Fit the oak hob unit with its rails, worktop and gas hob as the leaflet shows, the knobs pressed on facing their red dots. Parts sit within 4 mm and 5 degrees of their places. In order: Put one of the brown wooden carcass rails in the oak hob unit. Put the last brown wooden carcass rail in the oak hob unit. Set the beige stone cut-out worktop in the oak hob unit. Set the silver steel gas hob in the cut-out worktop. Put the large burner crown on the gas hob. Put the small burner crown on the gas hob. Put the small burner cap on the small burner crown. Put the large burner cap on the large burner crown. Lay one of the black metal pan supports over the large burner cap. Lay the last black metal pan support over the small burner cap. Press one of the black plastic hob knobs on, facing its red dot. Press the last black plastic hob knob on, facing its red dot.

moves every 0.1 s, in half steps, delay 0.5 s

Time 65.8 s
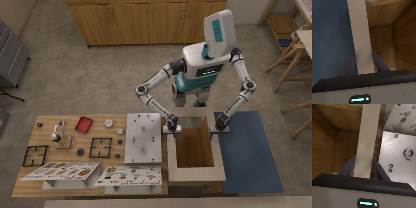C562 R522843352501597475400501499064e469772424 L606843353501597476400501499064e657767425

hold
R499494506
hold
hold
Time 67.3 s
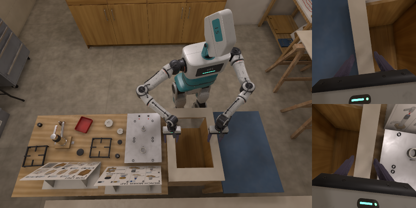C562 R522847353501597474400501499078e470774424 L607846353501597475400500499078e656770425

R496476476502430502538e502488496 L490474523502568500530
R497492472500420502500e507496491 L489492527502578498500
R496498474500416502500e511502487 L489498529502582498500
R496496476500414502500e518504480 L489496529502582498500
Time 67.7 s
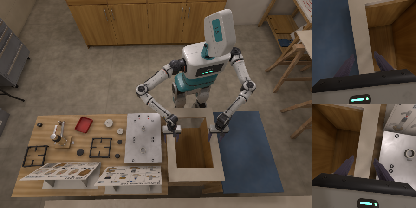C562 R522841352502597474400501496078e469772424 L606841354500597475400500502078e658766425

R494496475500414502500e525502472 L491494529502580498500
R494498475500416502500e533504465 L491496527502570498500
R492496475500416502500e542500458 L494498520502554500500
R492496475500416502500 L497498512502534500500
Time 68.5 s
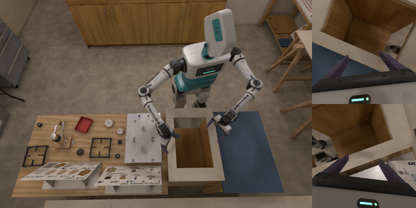C562 R521834342522597491461500408120e475771417 L602833365480597488452501588121e667765427

R496498496498486502500
hold
R500500500
hold
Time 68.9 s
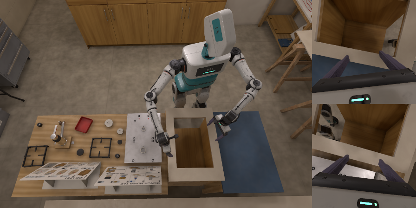C562 R519834337523597506524501403120e490771406 L602833366479597492466500594121e667766427

hold
B497500503
B488500513
B474499527
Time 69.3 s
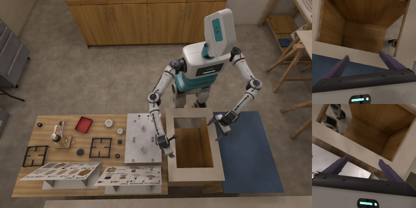C562 R518833336521597508535500406120e491770405 L602833366479597492466500594121e667766427

R502496502 L502496504 B461499540
B451498551
R502498502 L502498502 B444497558
R502500500 B440496563
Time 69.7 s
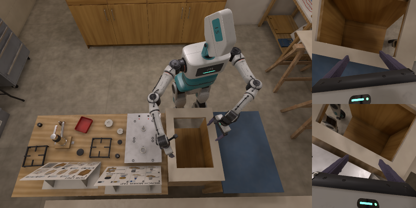C562 R519833336521597508534500406120e491770405 L602833366479597492465500594121e667766428

B438496564
L500500502 B440497563
B445497558
B454498549
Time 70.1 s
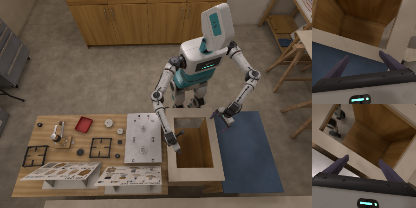C562 R536833346520597511547500412120e501770412 L615833388480597489453500588121e671766462

B464498538
R498502498 L498502496 B476499526
R498502498 B489500512
R496502498 L498502496
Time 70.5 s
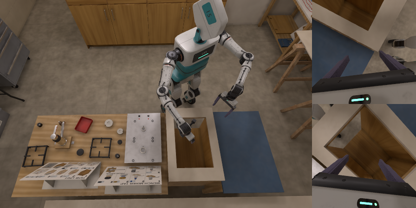C562 R555833363518597514561500421120e508770420 L625833417482597486439500579121e669766495

hold
hold
L500498502
hold
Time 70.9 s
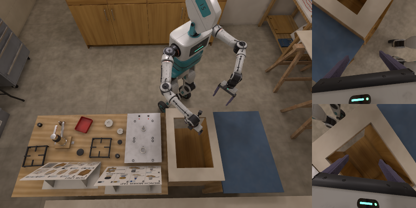C562 R567833377516597516571500429120e513770427 L630833439484597483429500571121e663766522

hold
hold
B500500497
B500500490
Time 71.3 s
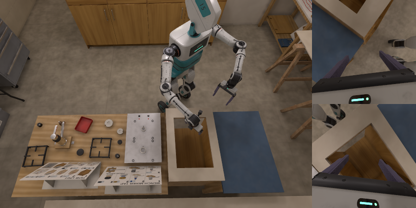C562 R566833376516597516571500429120e513770427 L630833438484597484429500571121e663766521

B500500482
B500500474
R496500500 L498500500 B500500467
B499500459
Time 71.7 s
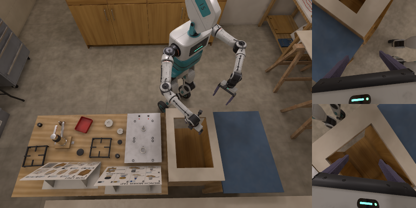C562 R566833376516597516570500429120e512770427 L630833438484597484429500571121e663766521

L498500500 B499500452
B499500446
L498500500 B500500440
R498500500 B500500435
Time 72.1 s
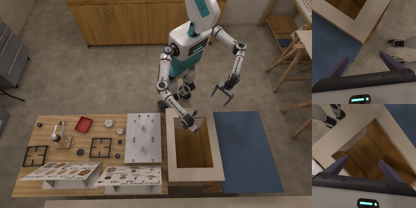C562 R553833376517597515565500424120e503770431 L621833433483597485435500576121e661766513

B499500430
L498500500 B499500426
B499500423
B499500420
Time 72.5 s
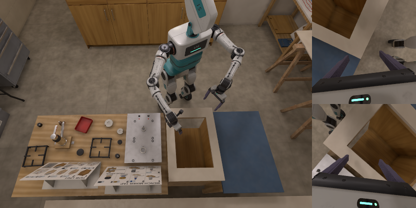C562 R528833379519597512554500416120e489770439 L604833426481597488446500584121e655766502

B499500419
R500500502 B499500418
B499500418
B499500418
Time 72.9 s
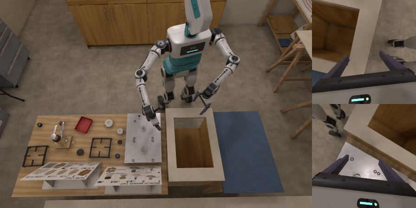C562 R486833392521597507531500405120e461770462 L571833419479597493469500595121e637766478

B499500420
B499500422
B499500426
B499501429
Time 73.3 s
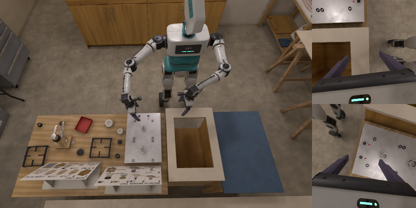C562 R448833416523597501507500400120e441771489 L537833421478597499493500600121e616766461

B500501434
B500500439
R500500498 L500500498 B500500445
B499500451
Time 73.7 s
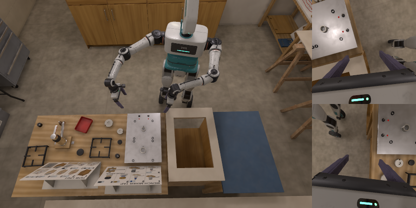C562 R422833442522597496486500401120e431771512 L510833429478597503514500599121e598766452

R502498498 B499500458
B499500465
L502500498 B500500473
B500500481
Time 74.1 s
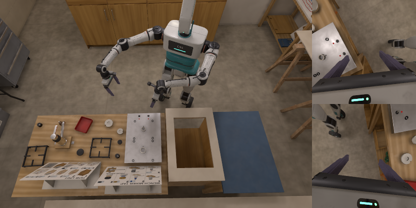C562 R401833474521597492465500406120e425771544 L484833442479597508535500594121e573766446

R500500498 B500500489
R502500496
R502500498
hold
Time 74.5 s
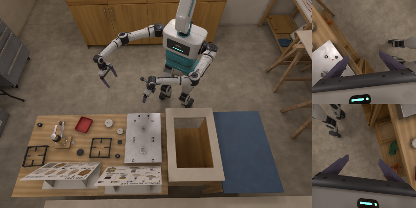C562 R394833492520597489454500411120e425770559 L472833451480597510545500589121e561766445

hold
hold
R500500500 B501500502
B508500510
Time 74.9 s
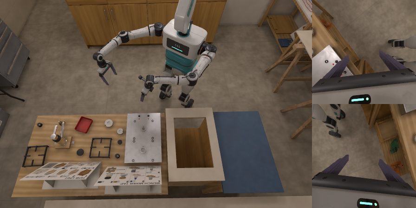C562 R393833495520597489453500412120e426770562 L471833453480597511547500588121e559766445

B519500523
R501502494 B531501538
L501504494 B541502551
R503502494 B549503561
L502500496 B554503567
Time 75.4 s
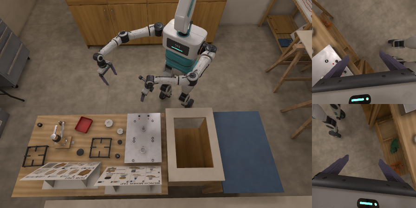C562 R393833493520597489454500411120e425771559 L471833451480597510546500589121e560766444

R500500498 B557504571
B558504572
B555504569
B550503563
